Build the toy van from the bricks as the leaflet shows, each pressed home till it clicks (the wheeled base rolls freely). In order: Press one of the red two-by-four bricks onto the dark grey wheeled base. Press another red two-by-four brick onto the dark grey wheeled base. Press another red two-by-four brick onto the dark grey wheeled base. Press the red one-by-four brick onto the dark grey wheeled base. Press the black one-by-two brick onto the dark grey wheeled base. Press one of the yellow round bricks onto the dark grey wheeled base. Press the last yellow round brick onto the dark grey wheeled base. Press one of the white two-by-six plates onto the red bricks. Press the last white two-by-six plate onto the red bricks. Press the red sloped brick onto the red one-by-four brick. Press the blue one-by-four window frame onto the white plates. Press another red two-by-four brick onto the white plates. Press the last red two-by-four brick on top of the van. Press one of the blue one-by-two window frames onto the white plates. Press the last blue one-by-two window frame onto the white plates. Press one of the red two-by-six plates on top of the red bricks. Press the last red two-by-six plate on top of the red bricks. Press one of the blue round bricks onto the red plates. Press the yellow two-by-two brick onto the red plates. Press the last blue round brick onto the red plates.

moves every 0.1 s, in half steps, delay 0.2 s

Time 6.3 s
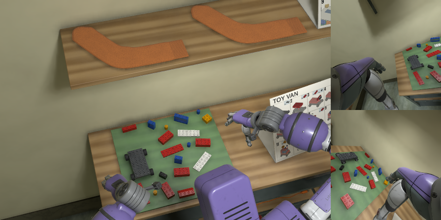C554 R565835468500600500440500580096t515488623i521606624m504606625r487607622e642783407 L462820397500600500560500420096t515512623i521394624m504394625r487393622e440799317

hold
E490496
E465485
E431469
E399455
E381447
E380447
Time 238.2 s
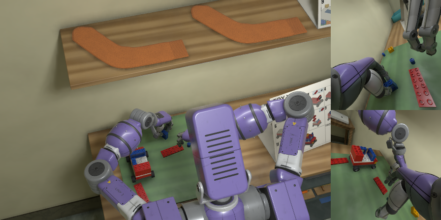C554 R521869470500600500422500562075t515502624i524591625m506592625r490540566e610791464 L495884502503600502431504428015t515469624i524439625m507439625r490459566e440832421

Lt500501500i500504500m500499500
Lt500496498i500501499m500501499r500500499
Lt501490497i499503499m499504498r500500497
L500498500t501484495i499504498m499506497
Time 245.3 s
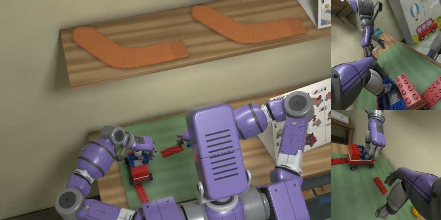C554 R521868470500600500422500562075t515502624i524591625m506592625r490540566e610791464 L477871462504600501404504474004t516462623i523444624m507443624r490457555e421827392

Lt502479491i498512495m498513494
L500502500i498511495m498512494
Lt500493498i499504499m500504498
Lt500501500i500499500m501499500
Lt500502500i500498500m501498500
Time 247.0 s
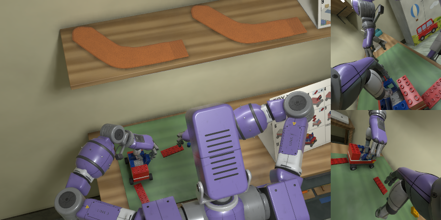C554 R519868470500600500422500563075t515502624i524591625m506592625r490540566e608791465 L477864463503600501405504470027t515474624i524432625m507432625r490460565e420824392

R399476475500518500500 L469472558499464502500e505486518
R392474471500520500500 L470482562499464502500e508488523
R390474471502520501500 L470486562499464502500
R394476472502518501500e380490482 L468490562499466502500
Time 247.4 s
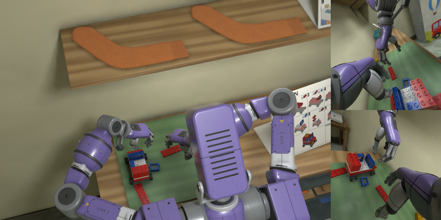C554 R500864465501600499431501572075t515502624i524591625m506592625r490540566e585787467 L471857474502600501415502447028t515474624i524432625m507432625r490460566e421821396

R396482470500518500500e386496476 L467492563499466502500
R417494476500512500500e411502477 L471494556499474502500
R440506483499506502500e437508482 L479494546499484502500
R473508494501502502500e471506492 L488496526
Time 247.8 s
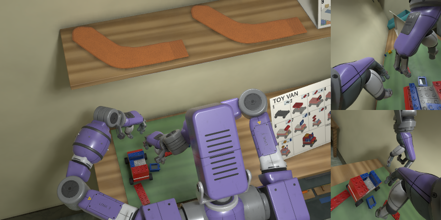C554 R482860460501600499439501579075t515502624i524591625m506592625r490540566e563786462 L465856485501600500428501431028t515474624i524432625m507432625r490460566e424819402

Re490508499
R500500500
R500500500500500500500
hold
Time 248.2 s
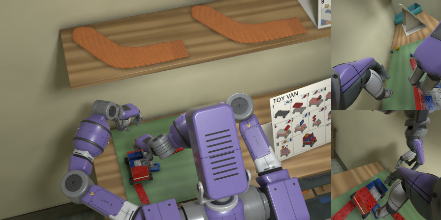C554 R476861458500600500441500580075t515502624i524591625m506592625r490540566e559788462 L463855490500600500431500428028t515474624i524432625m507432625r490460566e425819404

hold
Ri500501500
Rt517510502i501509499m500504501r500500501
Rt543532495i501524494m500517500r500499516
Rt555557479i502540482m499539494r497525547
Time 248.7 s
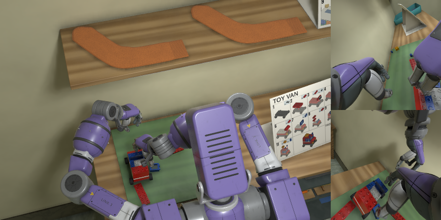C554 R476861458500600500441500580075t515502624i524592625m506592625r490540566e559788461 L463855490500600500431500428028t515474624i524432625m507432625r490460566e425819404

Rt538574460i502539476m498547484r493576547
Rt498574453i501524482m498540479r493598517
Rt482549468i501510490m499522484r496579483
Rt483523484i500505495m500506495r499528486
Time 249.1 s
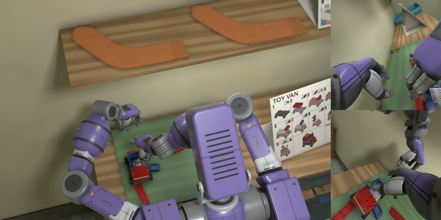C554 R476861458500600500441500580052t577569597i526635605m505637616r485587621e559788461 L463855490500600500431500428028t515474624i524432625m507432625r490460566e425819404

Rt495502500i497492508m500494505r500506495
Rt499486510i491462525m499453521r501476515
Rt491471514i491429528m500409502r504432512
Rt479460509i496419514m501410468r506408478
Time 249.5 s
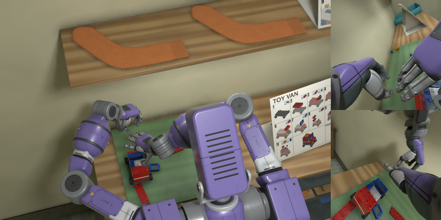C554 R476861458500600500441500580023t558602576i524636605m505645610r483638605e559788461 L463855490500600500431500428028t515474624i524432625m507432625r490460566e425819404

Rt468456496i499447502m502444452r506430452
Rt475468493r503471453
Rt486482495m501496489
Rt493496497i500496499m501499494r500500492
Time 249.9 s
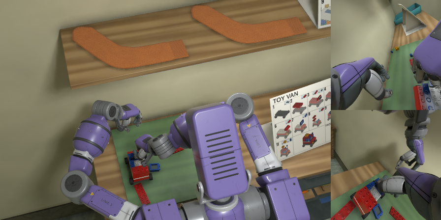C554 R476861458500600500441500580000t532556585i517554626m505545583r489541580e559788461 L463855490500600500431500428028t515474624i524432625m507432625r490460566e425819404

Rt497498499i500496499
Rm500500497 Lt500504501i499494501m499504498
Lt500515502i498482502m498516487
Rt499499500 Lt500528501i497470501m499522470
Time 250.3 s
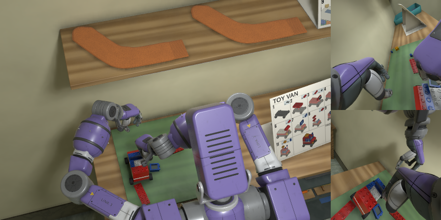C554 R476861458500600500441500580000t522545580i517549625m507543575r490540566e559788461 L463855490500600500431500428028t515475624i524432625m507432625r490460566e425819404

Lt500531498i495470497m500519459
Lt500523497i494481496m501508466
Li495493497m501503484
Lm501501494
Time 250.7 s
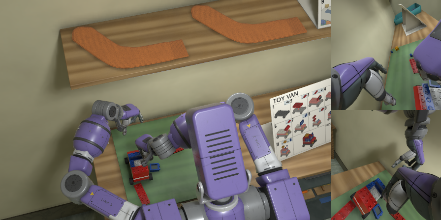C554 R476861458500600500441500580000t521544580i517548624m506543574r490540566e559788461 L463855490500600500431500428065t515507624i518399625m506456582r490460566e425819404

Lm500500496
Lm500499497
hold
hold
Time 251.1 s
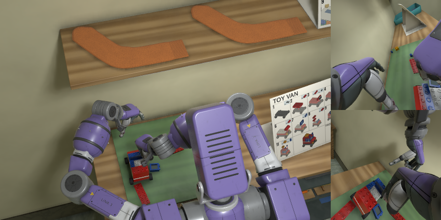C554 R476861458500600500441500580000t521544580i517548624m506543574r490540566e559788461 L463855490500600500431500428071t515512623i516395624m506456574r490460566e425819404

R510504524500488500500
R520510545500476500500
R529512565500468500500e566514525
R532514569500462500500e571512522 L502496501502498501500t500498501i499509502
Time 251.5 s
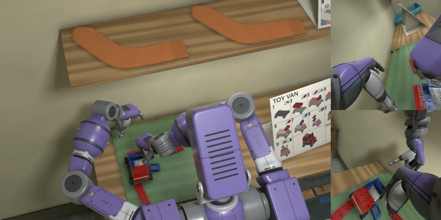C554 R478862462500600500434500575000t521544580i517548624m506543574r490540566e563789464 L463855489500600500431500428071t515512623i516395624m506456575r490460566e425819404

R532512571499462502500 L502476499503492503500t500493501i499515502
R532512571499462502500 L504452493506484508500t500489501i499517501
R534514572500460500500 L513432485509476513500t500487501i500512500
R534514572500460500500 L522424473510470515500i500511500
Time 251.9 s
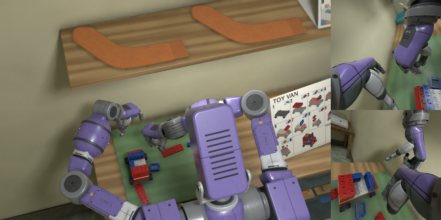C554 R484865477500600500417500556000t521544580i517548624m506543574r490540566e577793468 L463851489498600502435500424059t515506624i515409626m506456575r490460566e424817403

R534512572500462500500 L537440457510470515500i500512500
R532512571502464501500 L552464442510468515500t500497498i500505500e491468479
R529512565502472501500 L557502437510468517500t500492499i500505500e497478489
R523510550500482500500 L554532441508468517500t500490500
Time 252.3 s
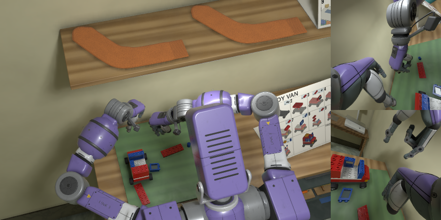C554 R491868492500600500405500531000t521544580i517548624m506543574r490540566e585801470 L470838481485599508453500412042t515496625i515422625m506456575r490460566e422810399

R514506531 L549556445506468516500t500489500
L542568454504470516500t500496500i501506499m500500499
L536580460503470518500t501485498i502518496m500500497r500500498
L532586469503468518500t500498500i500499500m500501500r500500501
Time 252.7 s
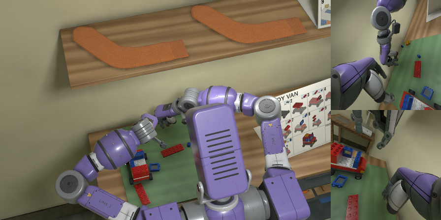C554 R494869499500600499403500524000t521544580i517548624m506543574r490540566e587806471 L480850469470595508476500403027t515484624i515427625m506456574r490460566e424810402

L525588478503468518500t500499500m500500501r500500501e543534566
L519590483501468519500r500500501e549538568
L514592487499472516500e548548557
L511592491500478515500e544554544
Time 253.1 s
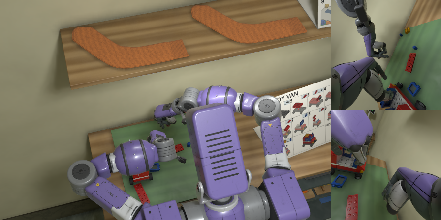C554 R494869499500600500403500524000t521544580i517548624m506543574r490540566e587806471 L485868464457590501498500400025t515481624i515425625m506457574r490460566e432817414

L507580496499486510500e532546528
L502558499500492506500
L500532500499496502500
L500510500
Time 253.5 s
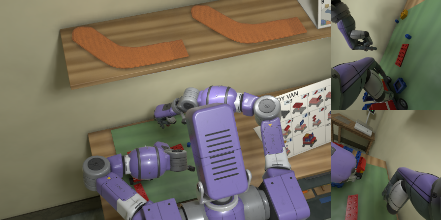C554 R494869499500600500403500524000t521544580i517548624m506543574r490540566e587806471 L486882463451587496508500400026t515481624i515425625m506456574r490460566e439827421

hold
hold
L500514500
L500530500
L502536501
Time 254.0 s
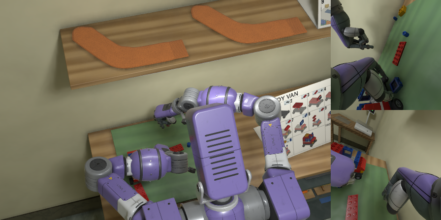C554 R494869499500600500403500524000t521544580i517548624m506543574r490540566e587806471 L486884463451587496508500400026t515481624i515425625m506456574r490460566e439828421

L502530501t500497500i500502500
L500522500t500491500i500508500
L500512500500498500500t500488500i500512500
L500506500t500493500i500509500
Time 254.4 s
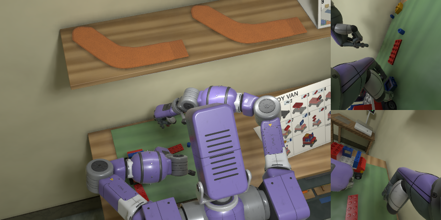C554 R494869499500600500403500524000t521544580i517548624m506543574r490540566e587806471 L486890463451587496508500400021t515478624i515427625m506456574r490460566e440832421

Lt501497499i501503499m500500499r500500499
Lt502493498i502507498m500500497r500500497
Lt502489497i502511497
Lm500500497r500500497
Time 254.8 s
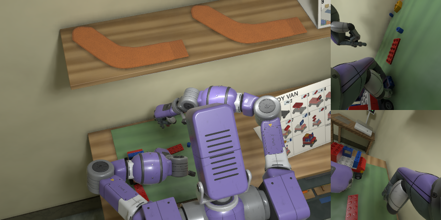C554 R494869499500600500403500524000t521544580i517548624m506543574r490540566e587806471 L486891463451587496509500400015t515474624i515431625m506456573r490460565e440832421

Lt501488497i501513497m500500497r500500497
Lm500500497
Lm500500497r500500497
L500498500501500498500m500500497
L501486498501500488500m500500497r500499497
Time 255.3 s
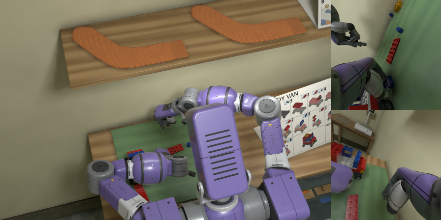C554 R494869499500600500403500524000t521544580i517548624m506543574r490540566e587806471 L486891463451587496509500400014t515473624i515432625m506456569r490460561e440832421

L501474498502498478500e472482475
L503470497503496468500m500500497r500499498e466478467
L510472495504494464500e463486462
L512476493505494462500m500499498r500499499
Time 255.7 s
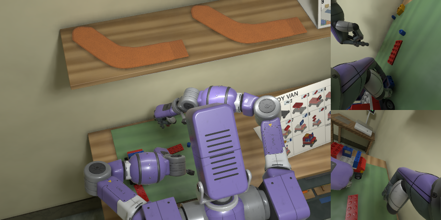C554 R494869499500600500403500524000t521544580i517548624m506543574r490540566e587806471 L486888463461592496510500400014t515473624i515432625m507456565r490459558e435830416

L515478492505496462500
L517482490505496462500
L520486489505496462500r500499499
L520490489505494462500
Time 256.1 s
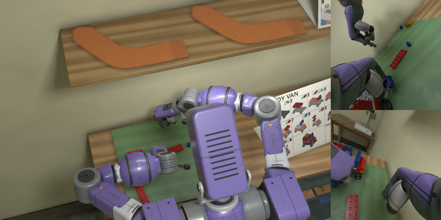C554 R494869499500600500403500524000t521544580i517548624m506543574r490540566e587806471 L490883461487599499513500401015t515473624i515432625m507455563r490458557e429829408

L522490490507494462500
L522492490507496462500
L522494488507496462500e482504455
L520496487507496462500
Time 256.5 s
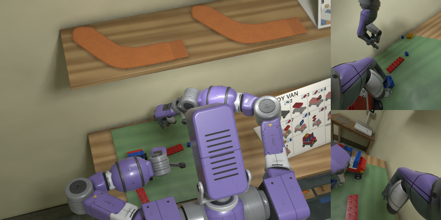C554 R494869499500600500403500524000t521544580i517548624m506543574r490540566e587806471 L496881459514599502517500401015t515473624i515432625m507455563r490457556e424831399

L522498488507496462500
L524502488507496462500
L524502490509494463500
L522504490509494463500
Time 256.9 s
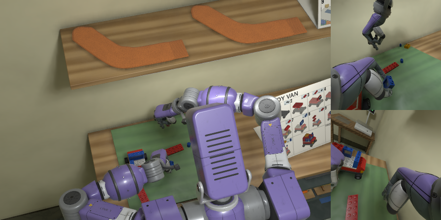C554 R494869499500600500403500524000t521544580i517548624m506543574r490540566e587806471 L501880457539592507520499402015t515473624i515432625m507455563r490457556e421833390

L522508488509496463500
L522510488509496463500
L522516490509494463500
L524528490510494465500
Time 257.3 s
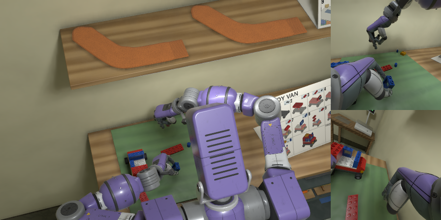C554 R494869499500600500403500524000t521544580i517548624m506543574r490540566e587806471 L507880455561578514523500403015t515473624i515432625m507455563r490457556e420838381

L522536490508496471500
L515526492505498483500e506524485
Le501506496
hold
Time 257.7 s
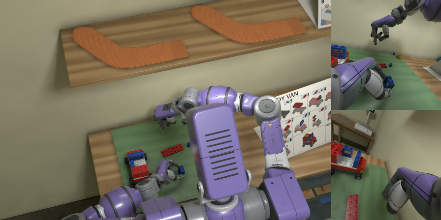C554 R494869499500600500403500524000t521544580i517548624m506543574r490540566e587806471 L512885453576561520526499403015t515473624i515432625m507455563r490457556e422845375

hold
L498510499498502499500
L498518499499504498500
L498518499
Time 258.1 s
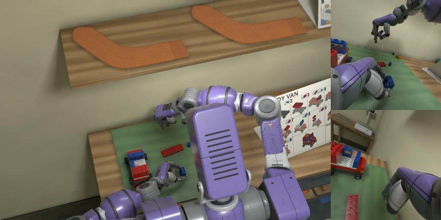C554 R494869499500600500403500524000t521544580i517548624m506543574r490540566e587806471 L512886453577560521526500404015t515473624i515432625m507455563r490457556e422845375

L500510500501500498500
L498506499
hold
L496504499
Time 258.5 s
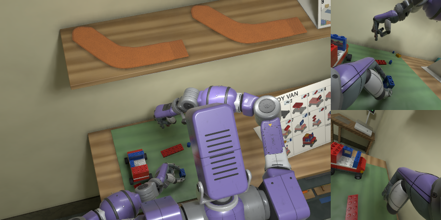C554 R494869499500600500403500524000t521544580i517548624m506543574r490540566e587806471 L512889453578559520525499403015t515473624i515432625m507455563r490457556e423846374

hold
hold
hold
Lt500494499i501506499
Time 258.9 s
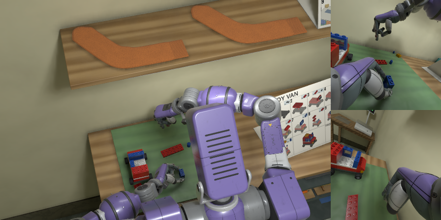C554 R494869499500600500403500524000t521544580i517548624m506543574r490540566e587806471 L512889452578559520525499403015t515473624i515432625m507455563r490457556e422846374

Lt500499500i500500501
Lt500501500i500499500
Lt500502500i500499500
Lt500502500i500498499
Lt500503500i500497500
Lt500505500i500495500m500501504r500501504
